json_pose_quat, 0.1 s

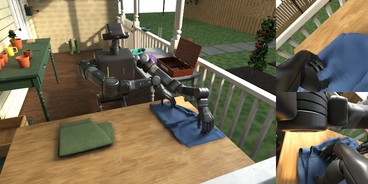R 366 311 20, 0 1 -100, 50 86 1, 49, tips 14 15 124, 21 79 125, 4 79 125, -13 79 121, -28 81 110. L 669 385 18, 1 -4 -100, -99 14 -2, 30, tips 15 -24 124, 21 -69 125, 3 -69 125, -12 -70 122, -27 -71 109. Base. Camera 1336 -246 756, -82 28 -50, 32 95 0
{"right": {"position": [0.366, 0.311, 0.020], "rotation": [0.003, -0.261, -0.965, -0.007], "gripper": 0.049, "thumb": [0.014, 0.015, 0.124], "index": [0.021, 0.079, 0.125], "middle": [0.004, 0.079, 0.125], "ring": [-0.013, 0.079, 0.121], "little": [-0.028, 0.081, 0.110]}, "left": {"position": [0.669, 0.385, 0.018], "rotation": [0.009, 0.656, -0.754, 0.019], "gripper": 0.030, "thumb": [0.015, -0.024, 0.124], "index": [0.021, -0.069, 0.125], "middle": [0.003, -0.069, 0.125], "ring": [-0.012, -0.070, 0.122], "little": [-0.027, -0.071, 0.109]}, "base": [0.000, 0.000, 0.000]}

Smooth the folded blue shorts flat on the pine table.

{"right": {"position": [0.360, 0.311, 0.018], "gripper": 0.050, "thumb": [0.015, 0.015, 0.125], "index": [0.020, 0.079, 0.125]}, "left": {"position": [0.669, 0.384, 0.012], "rotation": [0.012, 0.657, -0.754, 0.017], "thumb": [0.017, -0.025, 0.124], "index": [0.020, -0.070, 0.126], "middle": [0.003, -0.070, 0.126], "ring": [-0.012, -0.069, 0.122]}}
